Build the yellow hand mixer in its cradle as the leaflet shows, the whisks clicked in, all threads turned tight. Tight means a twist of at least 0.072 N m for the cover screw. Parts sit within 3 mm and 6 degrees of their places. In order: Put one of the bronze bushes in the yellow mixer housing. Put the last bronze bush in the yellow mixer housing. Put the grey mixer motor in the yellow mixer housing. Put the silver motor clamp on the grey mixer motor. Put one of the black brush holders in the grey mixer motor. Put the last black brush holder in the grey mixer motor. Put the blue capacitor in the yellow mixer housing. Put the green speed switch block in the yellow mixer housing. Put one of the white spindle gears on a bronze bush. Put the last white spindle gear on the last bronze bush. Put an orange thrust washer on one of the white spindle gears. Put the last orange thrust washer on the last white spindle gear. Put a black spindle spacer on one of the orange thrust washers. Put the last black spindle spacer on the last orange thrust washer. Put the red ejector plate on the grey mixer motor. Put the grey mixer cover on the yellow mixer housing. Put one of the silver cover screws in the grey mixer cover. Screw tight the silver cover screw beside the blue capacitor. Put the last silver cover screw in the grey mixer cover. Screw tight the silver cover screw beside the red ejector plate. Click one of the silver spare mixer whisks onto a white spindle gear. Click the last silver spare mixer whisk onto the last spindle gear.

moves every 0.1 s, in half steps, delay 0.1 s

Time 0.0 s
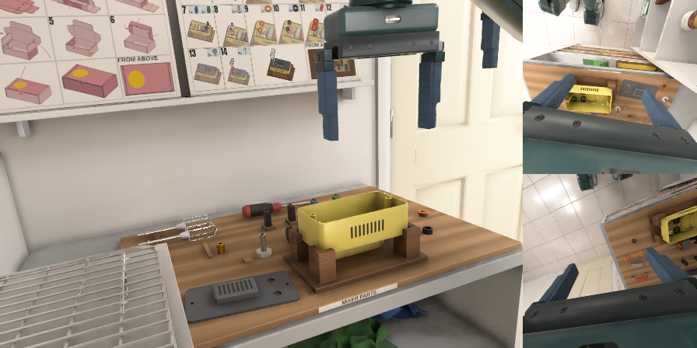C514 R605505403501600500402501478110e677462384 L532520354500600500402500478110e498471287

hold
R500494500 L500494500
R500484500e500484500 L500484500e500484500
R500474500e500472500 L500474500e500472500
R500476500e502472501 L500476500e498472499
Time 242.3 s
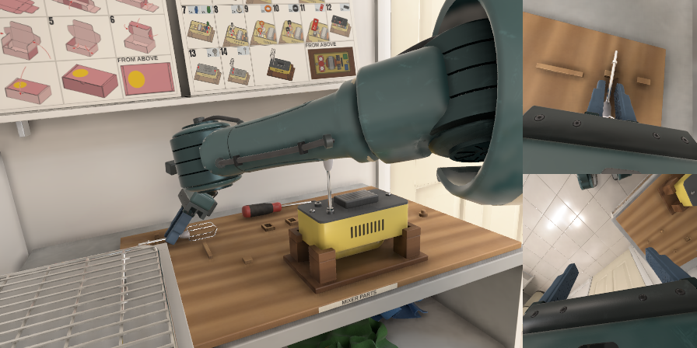C514 R621500406501600500401501517110e680457361 L444580431439576479467500594012e479524369

hold
hold
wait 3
L503484499501500498500
L507470499502500494500
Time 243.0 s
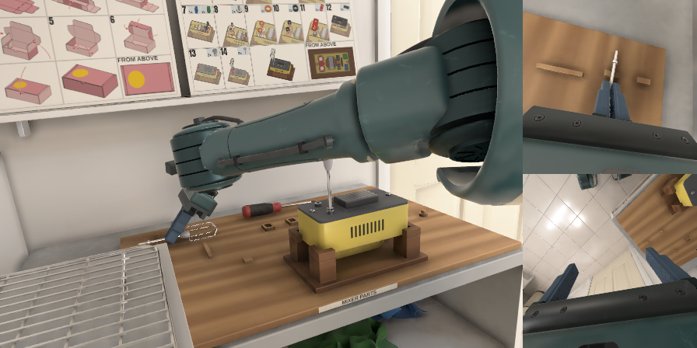C514 R621500406501600500401501517110e680457361 L444580431439576479467500595004e480524369

L524458488508500481500
L545452475511500468500
L567442463514498456500
L585438455517498447500
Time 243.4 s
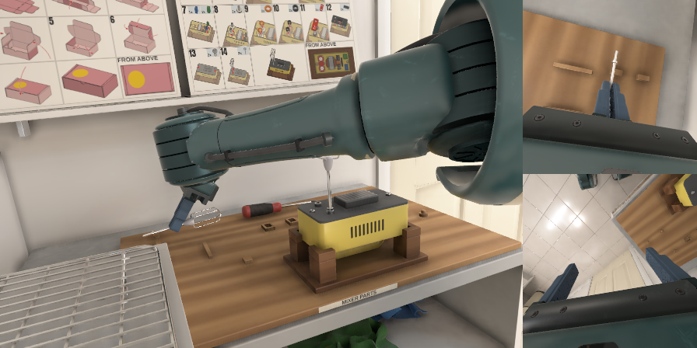C514 R621500406501600500401501517110e680457361 L449572429449585483468499595004e475519362

L598436451520500441500
L603436449520500441500
L605438448520500441500
L607438449521500439500
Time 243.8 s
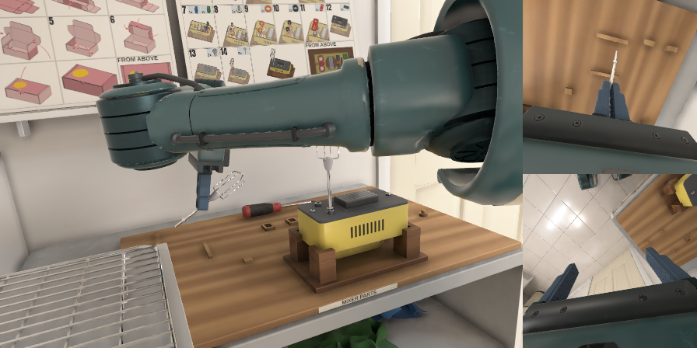C514 R621500406501600500401501517110e680457361 L469559418487599496467499594004e467509345

L609438450521500439500e492454408
L612438448519500438500
L614442449519500438500
L612446453520498441500
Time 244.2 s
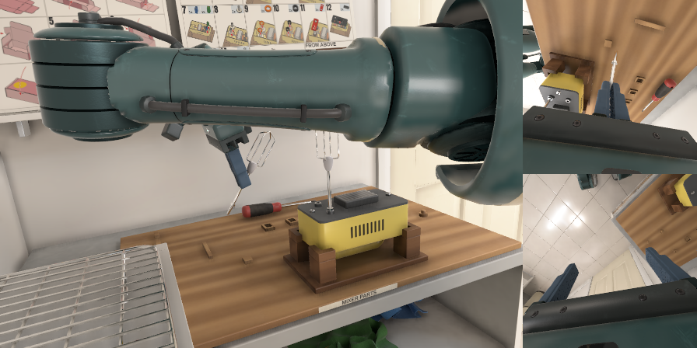C514 R621500406501600500401501517110e680457361 L492545407530595511467500594004e466498326

L607456460518498445500
L596470470515500452500e506510448
L574488483513500462500
L548502494508500475500
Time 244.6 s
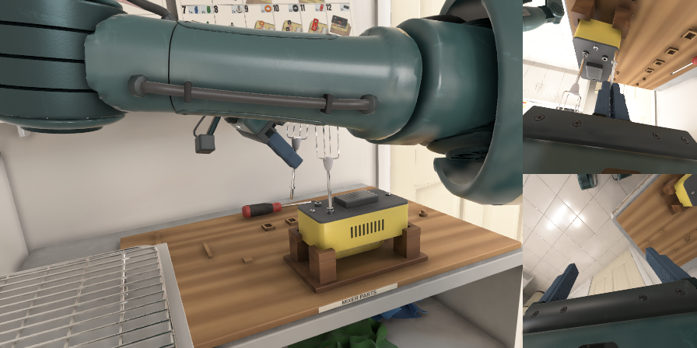C514 R621500406501600500401501517110e680457361 L515536398564574522467500594004e467496311

L524506499503500486500
hold
hold
hold
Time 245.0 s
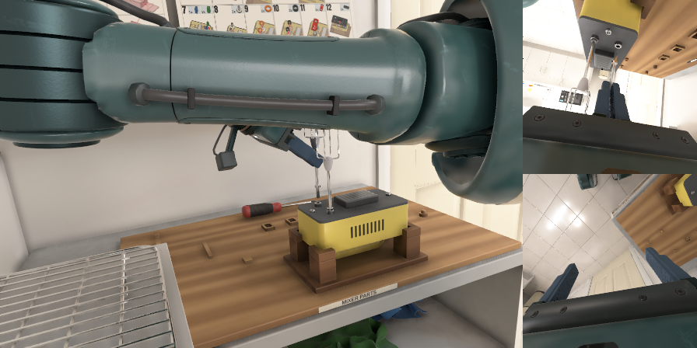C514 R621500406501600500401501517110e680457361 L522537397572564525467501594004e468498309

L500506500
L499512502
L500514500
L498512499
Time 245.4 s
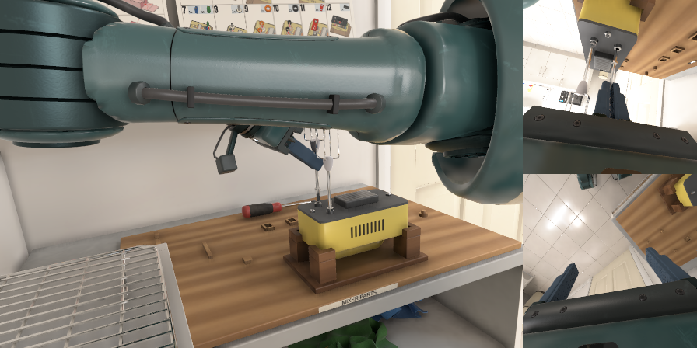C514 R621500406501600500401501517110e680457361 L522538397572564525467501594004e467498309

hold
L500502500
hold
hold
L500512500
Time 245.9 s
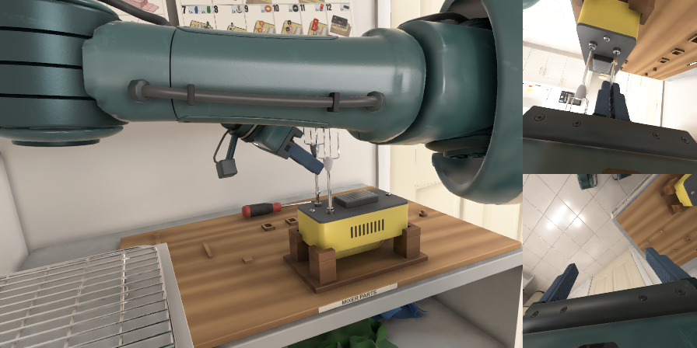C514 R621500406501600500401501517110e680457361 L522539397572564525467501594004e467497309

L500524500
L500526500
L500530500499500502500
L500528500
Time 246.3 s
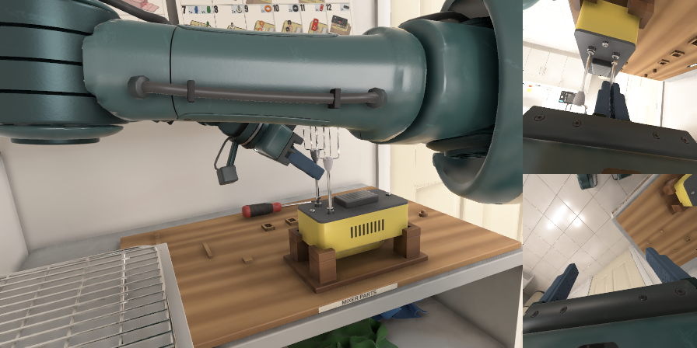C514 R621500406501600500401501517110e680457361 L522542397573564525467500594004e467497310

L500534500
L500534500
hold
hold
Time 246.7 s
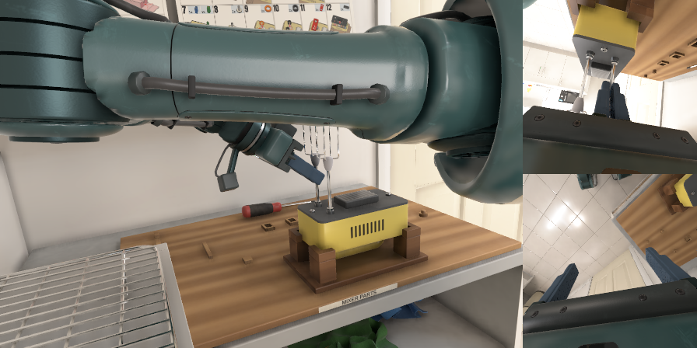C514 R621500405501600500401501517110e680457361 L522544397573563526466500594004e467497310

L500518500
L500512500
L500506500
L500500500498500504514
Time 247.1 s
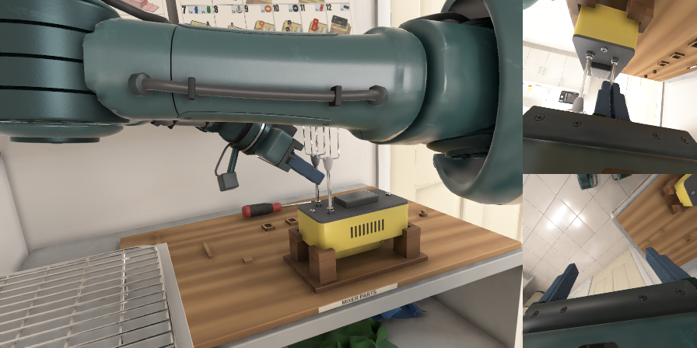C514 R621500406501600500401501517110e680457361 L522544397573564526467500594004e467497310

hold
L500498500
hold
hold
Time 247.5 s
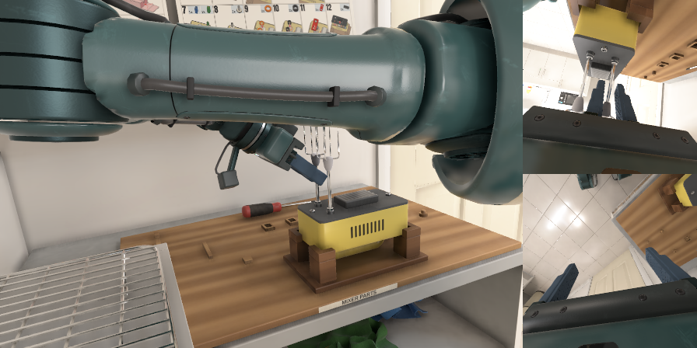C514 R621500406501600500401501517110e680457361 L522544397572565526467500594018e467497310

hold
L489490495
L475478492
L466468488e505504478
L460464486500500500540
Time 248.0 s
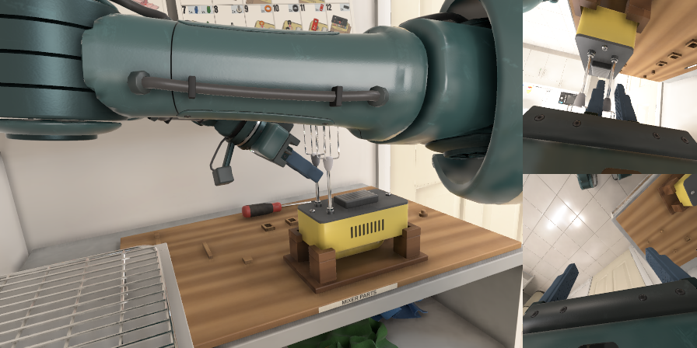C514 R621500406501600500401501517110e680457361 L519541396572565525467500594018e468497308

L459458485498502499540
L457450484498502499537
L457444484500500500500
L457442484
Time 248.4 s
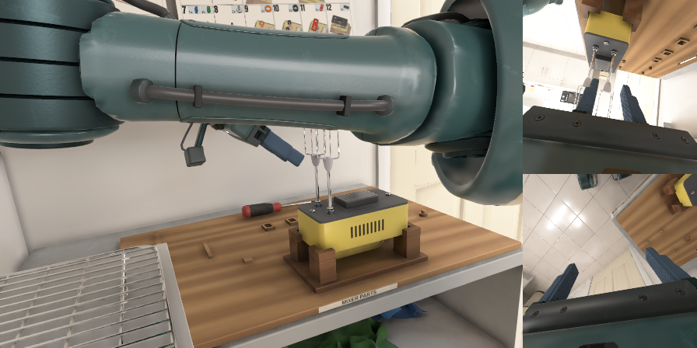C514 R621500406501600500401501517110e680457361 L510532393572565524467501594041e469497304

L464452487e502502496
L475466492e499504502
L488482497
L496494498
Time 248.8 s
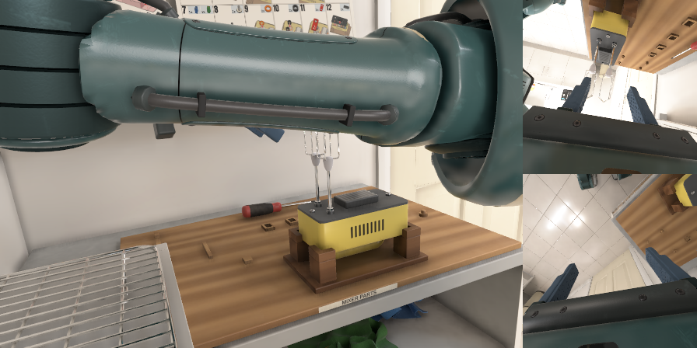C514 R621500406501600500401501517110e680457361 L502522391572565525467501594060e470496302

hold
hold
hold
hold
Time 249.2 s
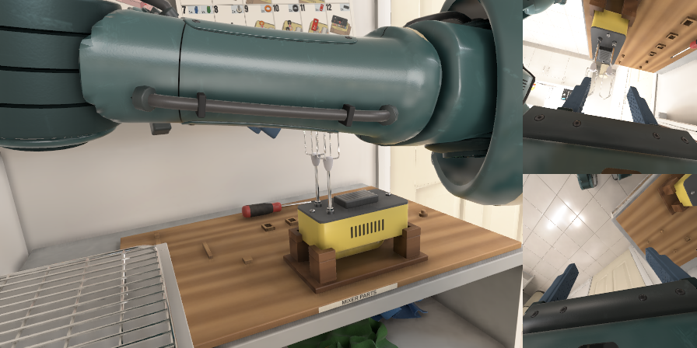C514 R621500406501600500401501517110e680457361 L502521390572565525467501594060e470496302

hold
hold
hold
hold
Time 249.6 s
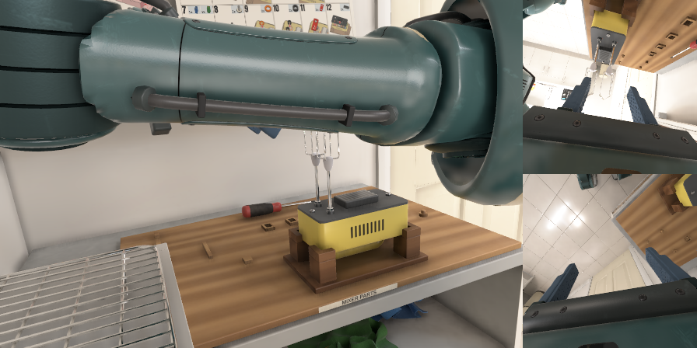C514 R621500406501600500401501517110e680457361 L502521390572565525467501594060e470496302

done
